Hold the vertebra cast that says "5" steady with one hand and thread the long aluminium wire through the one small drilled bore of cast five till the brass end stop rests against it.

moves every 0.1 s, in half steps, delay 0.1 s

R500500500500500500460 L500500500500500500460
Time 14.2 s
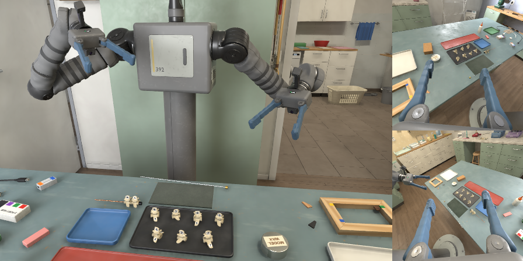C522 R440520438567545440432505427124e344551503 L554566424440547436429505570124e603571541

R503506495501500503460 L494506498500504500460
R507518486500500507460 L485514497500508500460
R517540468497500515460 L470530494502518501460
R527564450496498524460 L456548494504528501460
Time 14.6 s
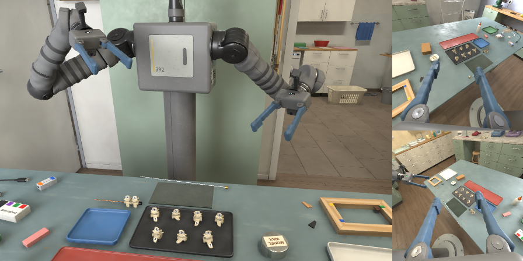C522 R441523436565547440432501427077e345551501 L551568424437548439433505574084e604571539

R536584440496498534460 L444560493504538501460
R542596436496496538465 L441566494503542502460
R542600439496496541500 L443564495502544504460
R540602438498494542500 L445564499502544504463
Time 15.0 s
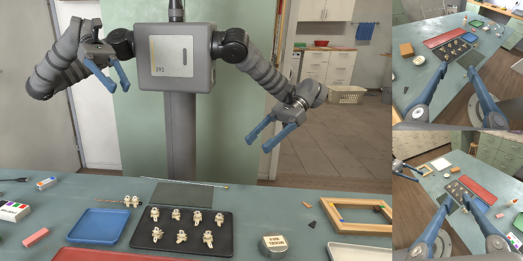C522 R448539425555559440435485426026e350549492 L541580423423548458453502588044e607570529

R539602437499494543500 L450560499502544504500
R538600438499494543500 L454558503503544507500
R536598440500492542500 L461554504503544507500
R538596441500492542500e552460431 L465550505502542508500
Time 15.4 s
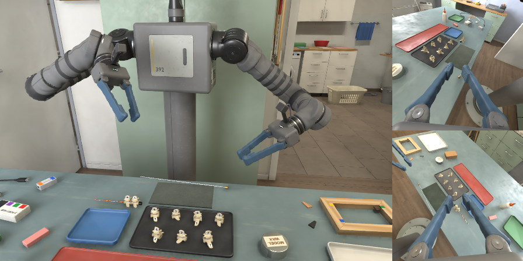C522 R455558414540571442444469423026e358546480 L532590423413545482479500598018e610568515

R535592442502490543500e552440429 L471546504502542508500
R534590443503490541500e557426428 L477540506500542510500
R530586446506490541500e563422429 L482538505500542510500
R531584448506488541500e577422431 L487538505499540512500
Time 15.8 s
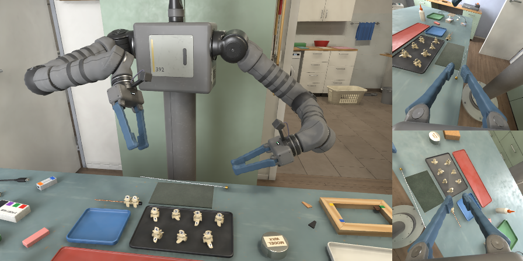C522 R461572405526579445457459420026e366538470 L527597424408540503503499600018e609568504

R531582448509488540500e587426434 L492536504500534510500
R530578450509488540500e599446442 L495530504500526507500
R527574453510488538500e603458449 L496520502499516504500
R528568456511486537500e607466457
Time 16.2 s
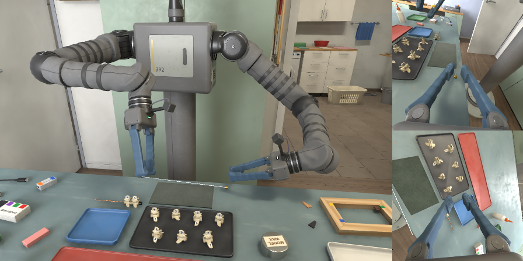C522 R467589394507587452477454414026e385524456 L526604424409534522524500597018e605569490

R525556464510488531500e595476468
R518540474507492522500
R510522485504496512500
R505510493501498506500
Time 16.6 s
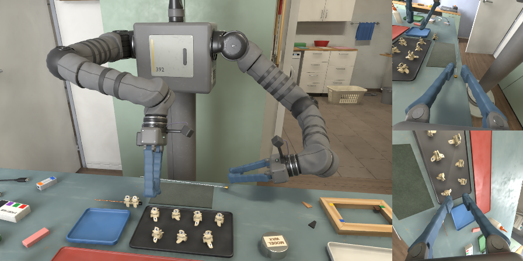C522 R471597389496590456488456411026e398521452 L526604424409534523525500597018e604569490

hold
hold
R500500500 L500502500
R496506502503498499500 L497508501
R492512504506494499500 L493518503
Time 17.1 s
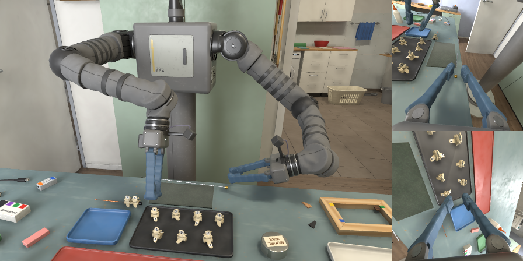C522 R471598389495590456490456411026e400521451 L526604424409534523524500597018e604569490

R487522508511490498500 L491530503
R484526509516488499500 L488538504500498500500
R486526510514488500500 L489534502
R490520508510490500500 L491524503
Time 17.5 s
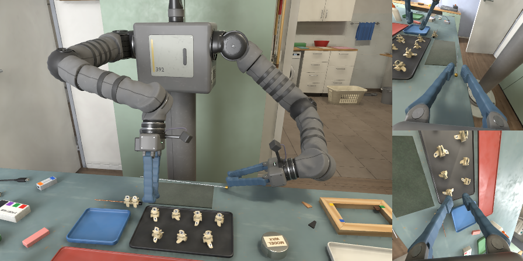C522 R469601390498593463495463407026e398523452 L524609425409534523524500597018e602571490

R494512505506494499500 L496512502
hold
hold
hold
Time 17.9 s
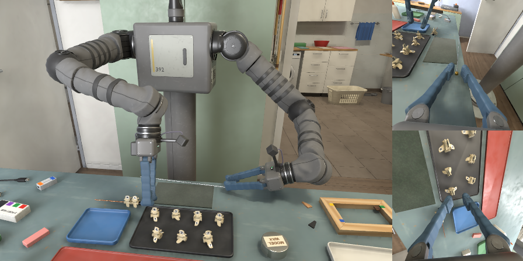C522 R468603391499594466498466406026e397524452 L523612425409534522524500597018e602572490

hold
L500504500
L500508500
L500512500
L500512500
L500512500
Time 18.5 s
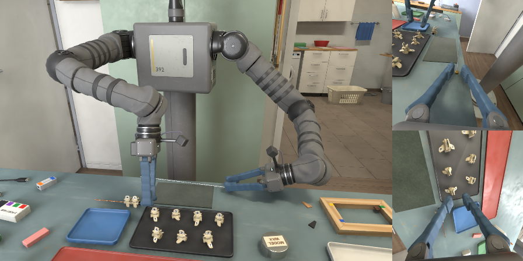C522 R468603391499594466498466406026e397524452 L523613425409534522524500597018e601572490

L500500500
hold
hold
hold
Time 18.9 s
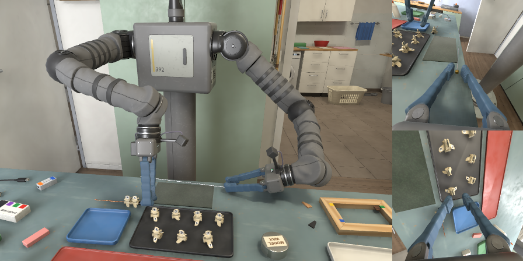C522 R468603391499594466498466406026e397524452 L523613425409534522524500597018e601572490

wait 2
L494500501
L492498502500500500493
L492502502500500500494
L494504501
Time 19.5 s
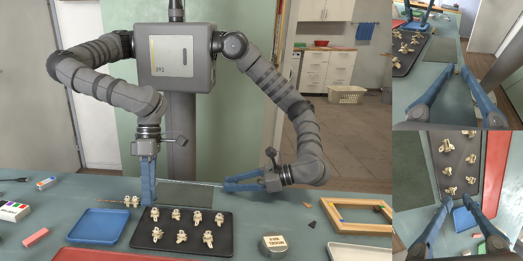C522 R468603391499594466498466406026e397524452 L522613425409534522524500597012e601573490

hold
L499504502500500500495
hold
hold
hold
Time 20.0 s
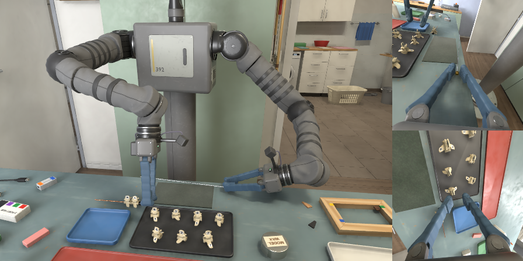C522 R468603391499594466498466406026e397524452 L522613425409534522524500597012e601573490

hold
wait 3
R500506500 L501500498
R498514499 L501494498
R498526499 L502484497
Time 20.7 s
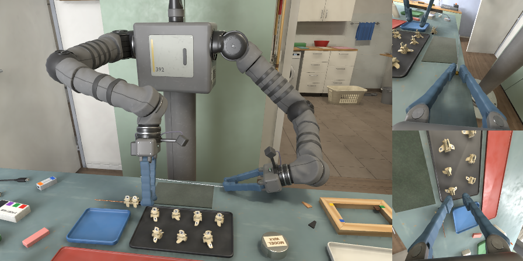C522 R468604391499594466498466406026e397524452 L522613426409534522524500597008e601573490

R498532499 L507472497
R499534502 L519468494503498499500
R501532503 L534470489507496500500
R500526500 L559478482514492500500
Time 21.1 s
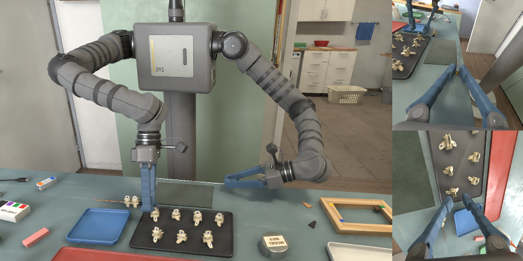C522 R467609391499594466498466406026e397527453 L523609425409534522523500597008e603571490

R501518498 L577488476522490500500
L595496471524488500500
L602500468526486501500
L599502469524488500500
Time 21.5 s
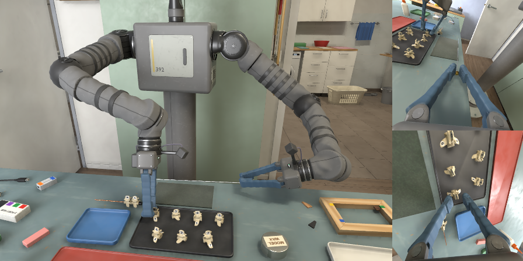C522 R467612391499594466498466406026e398529453 L538607420407531520517487598008e607564487

L587502473522488500500
L564500478517492500500
L542500488513494499500
L521500495
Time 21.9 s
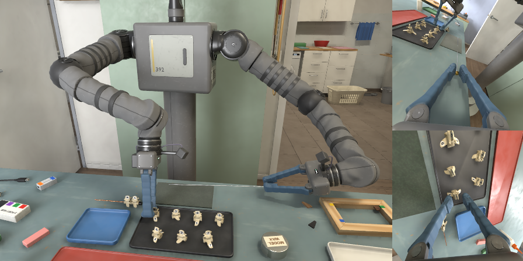C522 R467612391499594466498466406026e398529453 L552607416406528517510475596008e607561484

hold
L501502498
hold
hold
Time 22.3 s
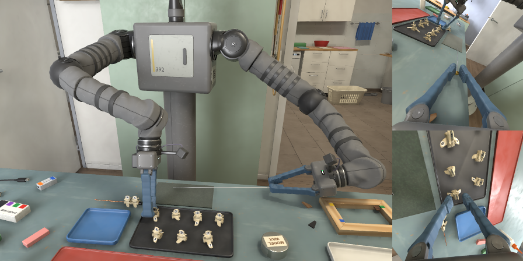C522 R467612391499594466498466406026e398529453 L555607415406528517509472596008e607561482

hold
hold
hold
hold
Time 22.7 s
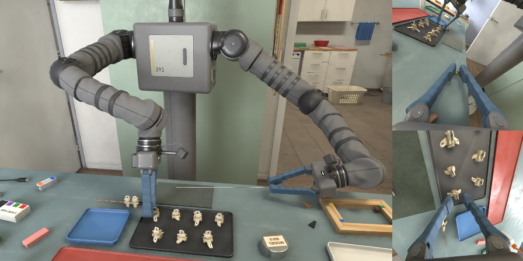C522 R467612391499594466498466406026e398529453 L555607415406528517509472596008e607561482

hold
hold
hold
hold
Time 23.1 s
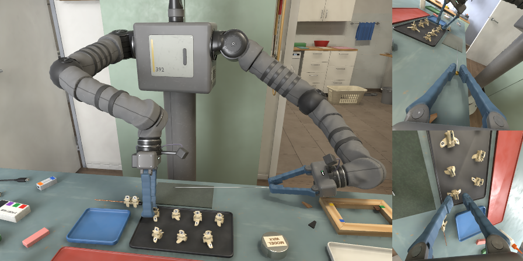C522 R467612391499594466498466406026e398529453 L555607415406528517509472596008e607561482

hold
hold
hold
hold
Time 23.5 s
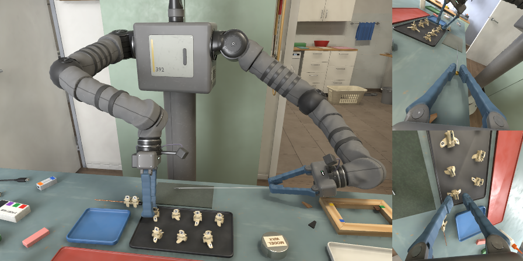C522 R467612391499594466498466406026e398529453 L555607415406528517509472596008e607561482

hold
hold
hold
hold
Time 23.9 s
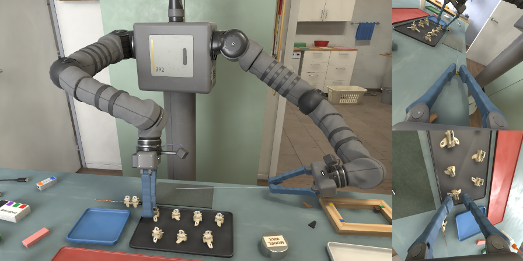C522 R467612391499594466498466406026e398529453 L555607415406528517509472596008e607561482

hold
hold
hold
hold
